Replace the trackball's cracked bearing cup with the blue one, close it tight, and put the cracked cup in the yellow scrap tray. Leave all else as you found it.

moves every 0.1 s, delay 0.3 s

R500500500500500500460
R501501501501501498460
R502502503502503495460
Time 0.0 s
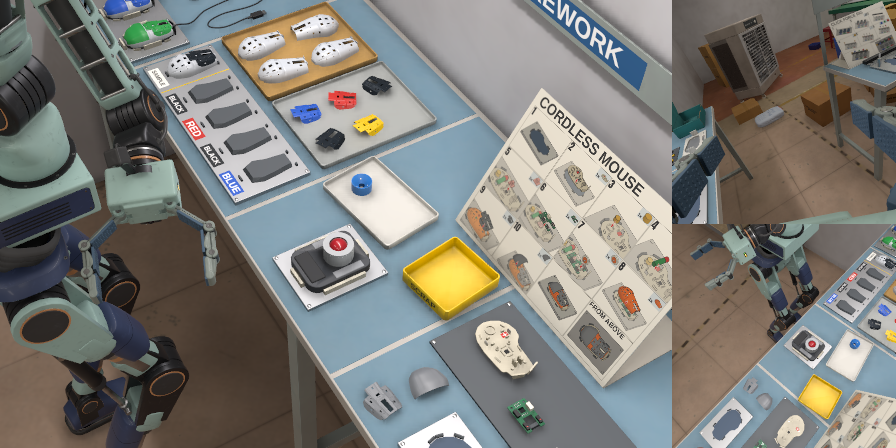C549 R441749434518524405402504483138e386659525

R505505506503506490460
R508508510505510485460
R512512514507514478471
R514515518508518471500
R517518521509522464500
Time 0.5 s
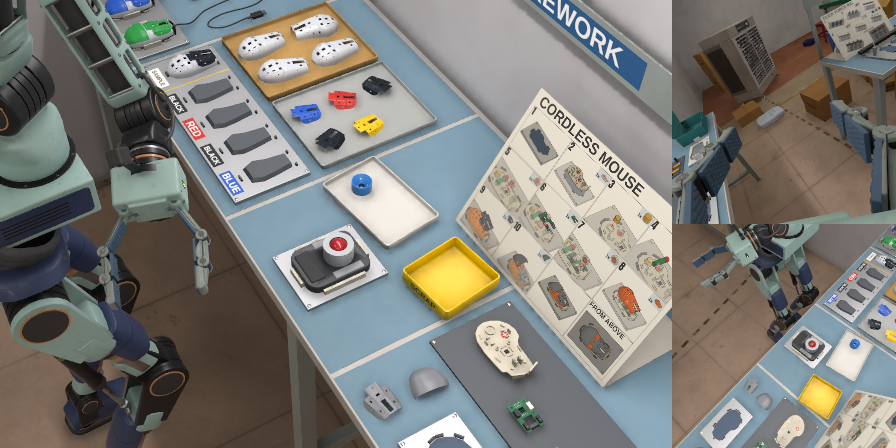C549 R443751436514526404402516490098e387660525

R519519524509525460500
R520520526508527458500
R521521527508527458500
R521521527507528458500
R521520527507529458500
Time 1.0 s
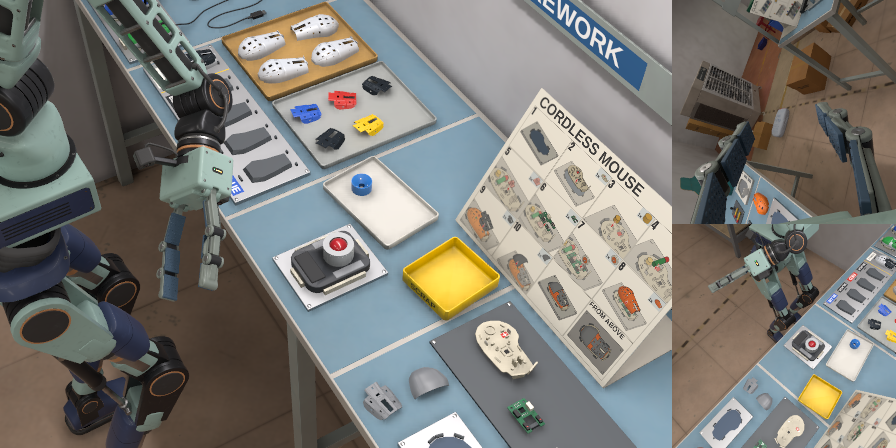C549 R452760447496538408435570531076e400663524

R522520528507530460500
R522520529507532461500e514507497
R523520530507534461500
R523519530507535463500
R523519531508536464500
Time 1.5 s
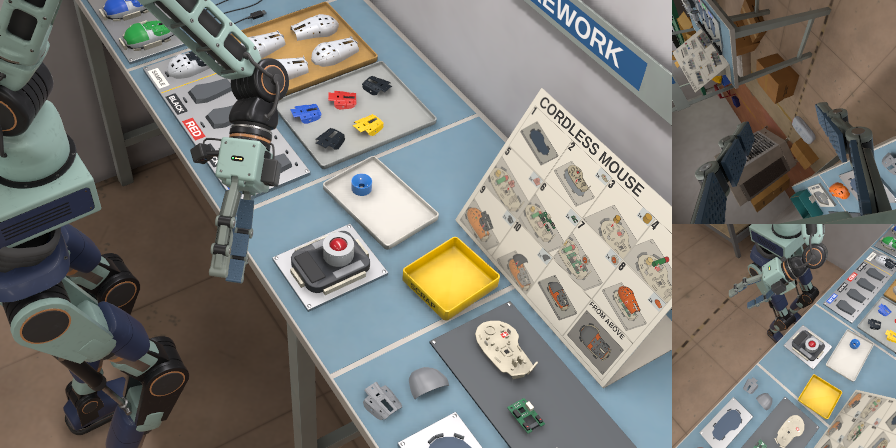C549 R463771463483557420525581553076e412668524

R523518532509537466500
R524518532509539468500
R525518534510541470500
R525518535511541473500e508506495
R526518536512543475500
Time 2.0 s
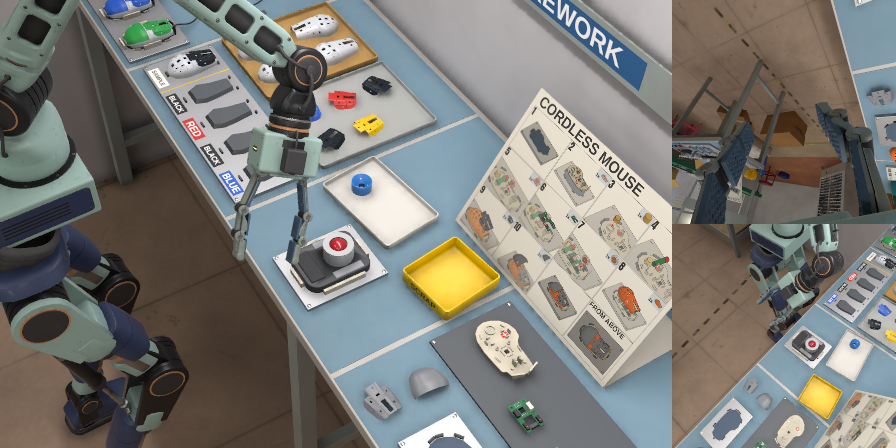C549 R476781480481580443593533515076e418671524

R526518535514543478500
R525518536515543481500
R523517533514540484500
R520516529512535488500
R516515523511530491500
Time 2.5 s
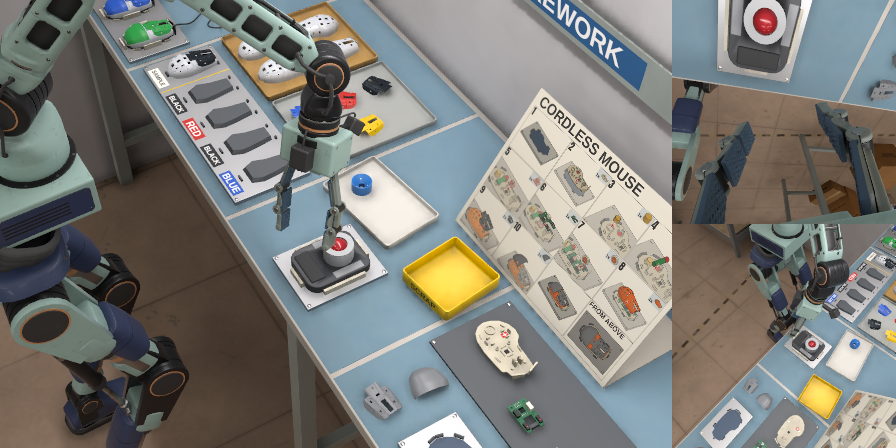C549 R490792500489596475580494440076e424675523

R511514517509523494500e505505493
R507513511506517496500
R504510505503510498500
R501506502501505499500
hold
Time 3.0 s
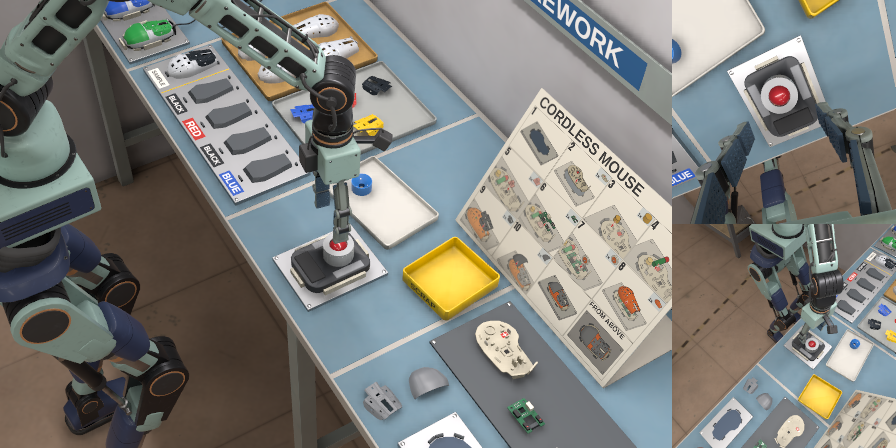C549 R499800513498600498532499405076e428679521

hold
R500500500500500500500
hold
R502502500
R504505500
R505512500
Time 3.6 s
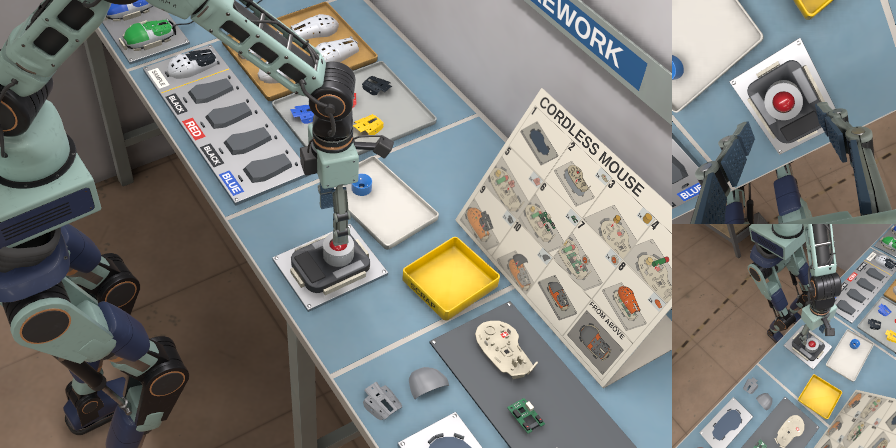C549 R500802514500600500526500403076e429680521

R504519500
R502523500
R501524500
R500523501
R500521501
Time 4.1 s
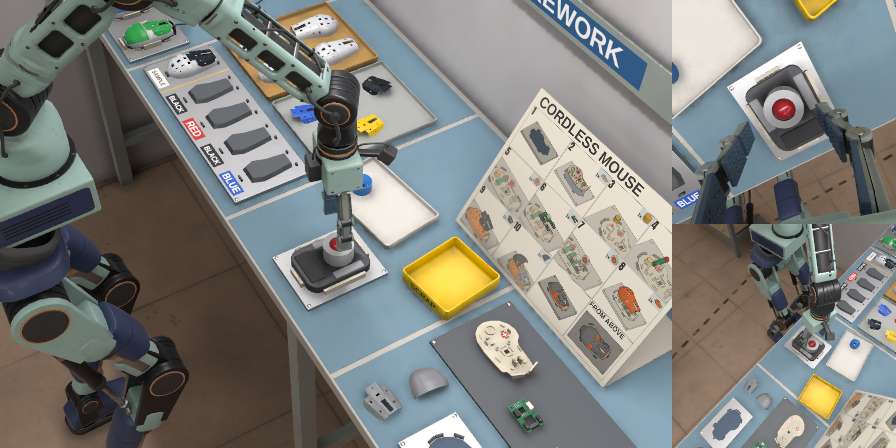C549 R502807514499600500525500403076e433683521

R500516500e508507505
R500511499
R500505500
R500502500
hold
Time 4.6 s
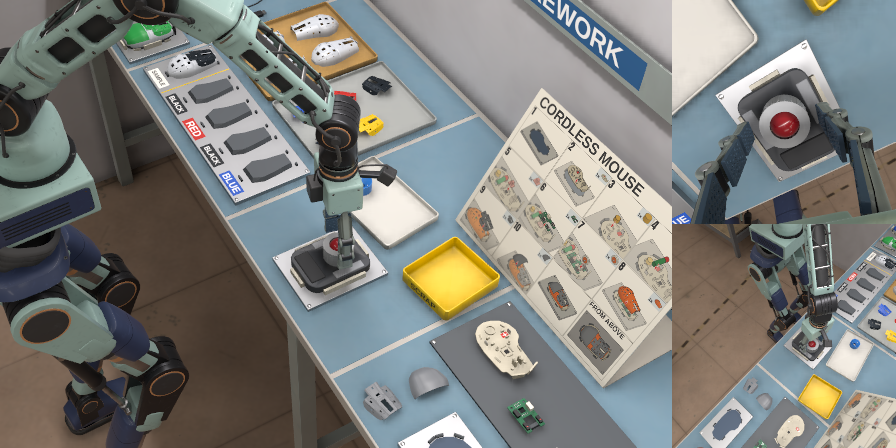C549 R502819514499600500525500403076e438688522

R500500500500500500468
hold
hold
hold
hold
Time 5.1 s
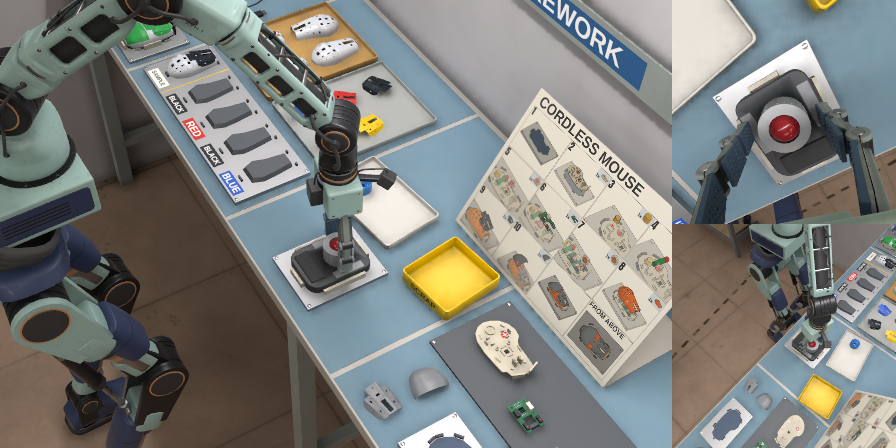C549 R502820514500600500526500403075e439689522

hold
R500500500500498500500
R500500500500488500500
R500500500500475500500
R500500500500461500500
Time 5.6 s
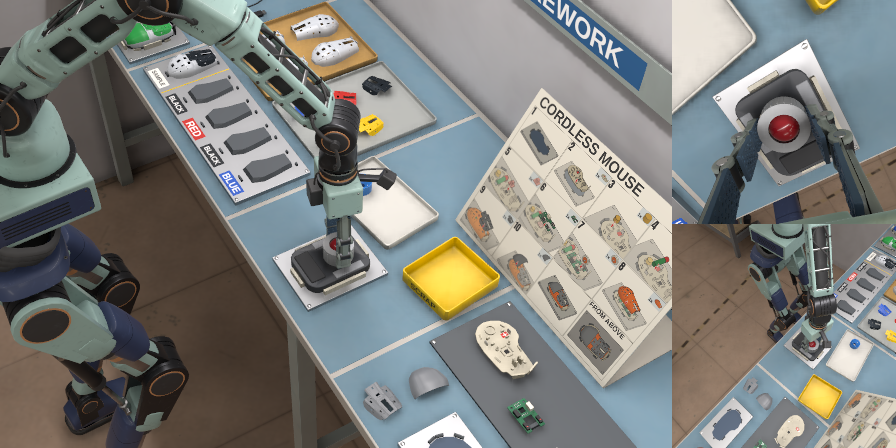C549 R502820514500600500526500403053e439689522

R500500500500452500500
R500500500500448500500e497503480
R500500500499446500500
R500500500499446500500
R500501500500447500500e498505479
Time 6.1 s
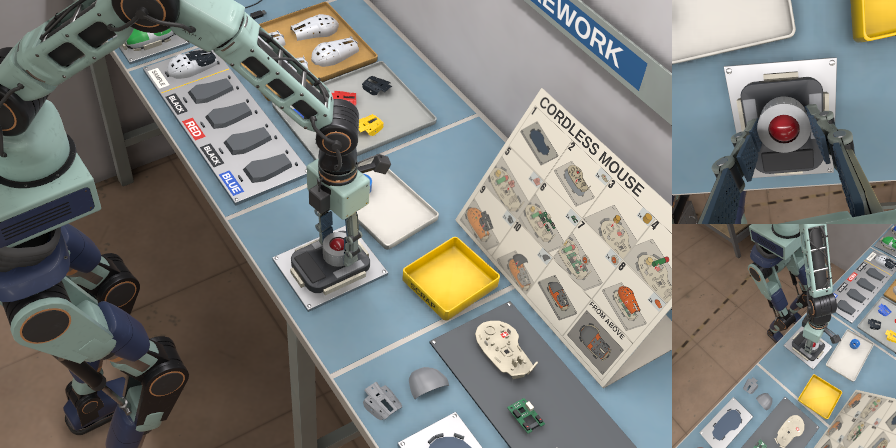C549 R502820514500600500572500431053e438689517

R500501500500448500500
R500501500500448500500
R500501500500447500500e497507480
R500501500500446500500
R500501500500446501500
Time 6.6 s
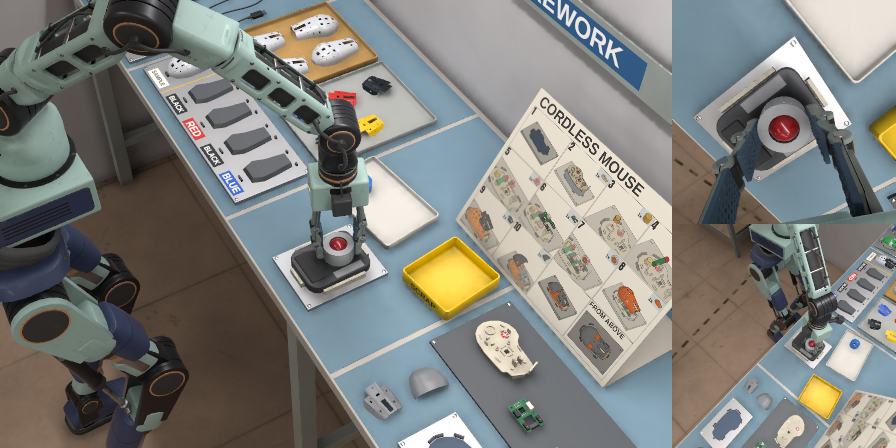C549 R502820514500600500597500524053e437691507

R500501500499446501500e498510481
R500502500499447500500
R500502500499448501500
R500502500499447501500e499511483
R500502500499447501500
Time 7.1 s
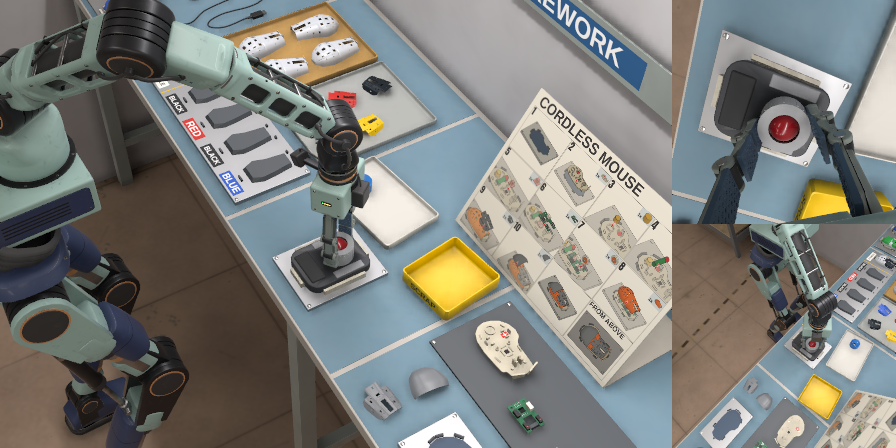C549 R502820514500600500530500595053e435695497

R500502499499448500500
R500502499499448500500e498512485
R500503500499447500500
R500503500499448500500
R500503500499447500500e498513487
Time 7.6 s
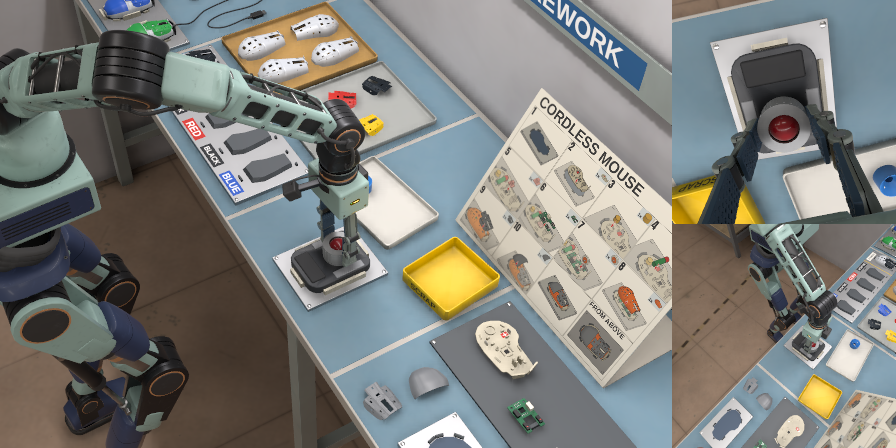C549 R502820514500600501436499577053e434701487

R500503500499448499500
R500503500500447499500
R500503500500446500500e497514487
R500503500500447500500
R500503500500447500500
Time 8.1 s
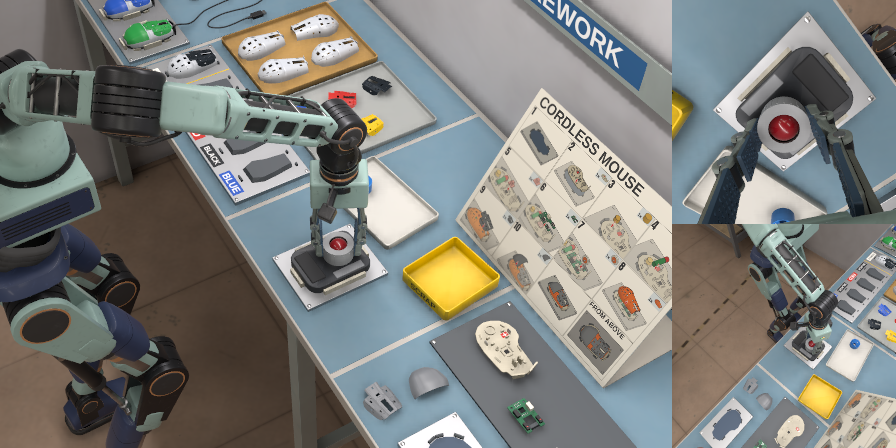C549 R502820514499600500401499488053e433708480

R500503500500446500500e498514489
R500503500500446500500
R500503500500447500500e499515491
R500504500499450501500
R500504500499459501500
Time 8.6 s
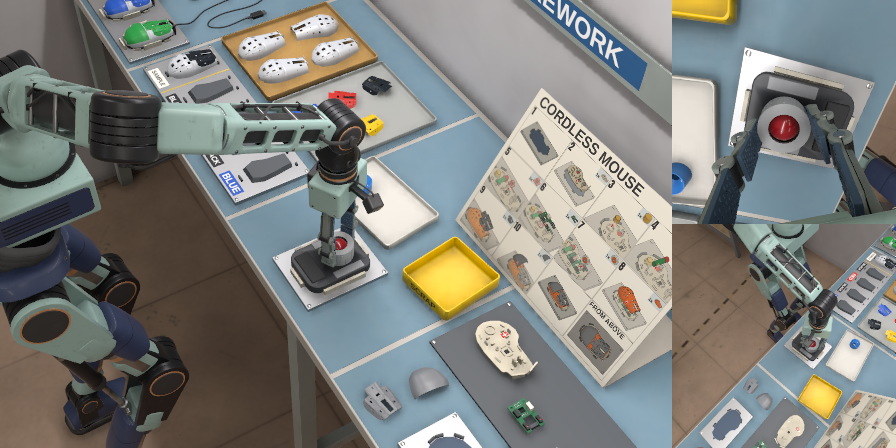C549 R502820514500600500458500409053e432714474

R500504500500471500500e500508496
R500504500500485500500e500506497
Re501504499
hold
hold
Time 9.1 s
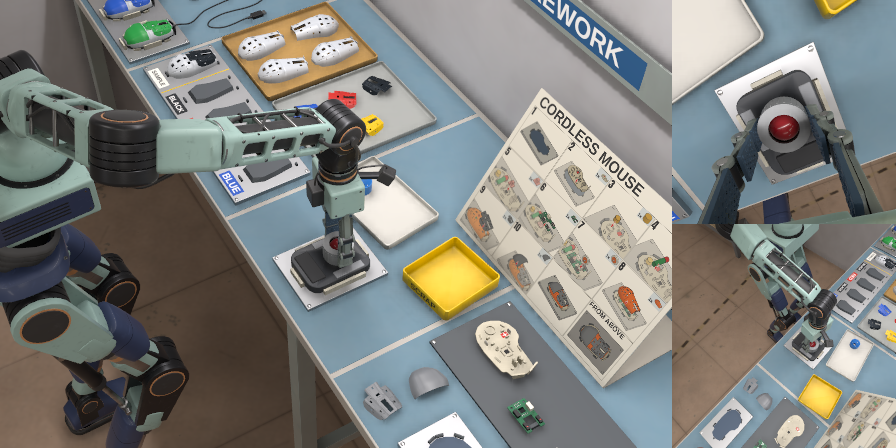C549 R502819514500600501538501407053e431720471

R500504500499501500518
hold
hold
hold
R499500500500502500500
